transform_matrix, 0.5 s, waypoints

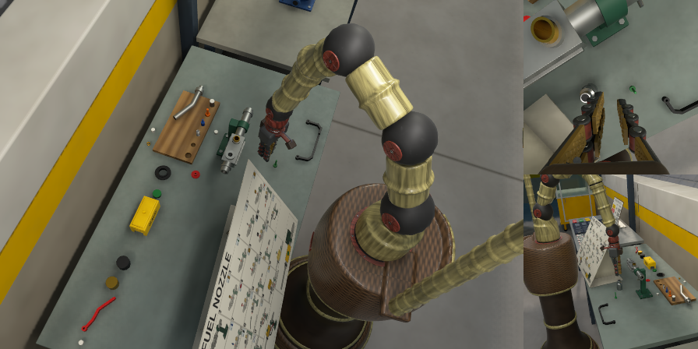R 410 -289 162, 3 -1 -100, -53 -85 -1, 20. Base. Camera 374 526 1556, 2 -46 -89, -97 -23 9
matrix: 0.845 -0.534 0.030 0.410 -0.534 -0.845 -0.010 -0.289 0.030 -0.007 -1.000 0.162; gripper: 0.020
base: 0.000 0.000 0.000

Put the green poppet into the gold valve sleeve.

matrix: 0.825 -0.566 0.004 0.378 -0.566 -0.825 -0.001 -0.336 0.004 -0.001 -1.000 0.079
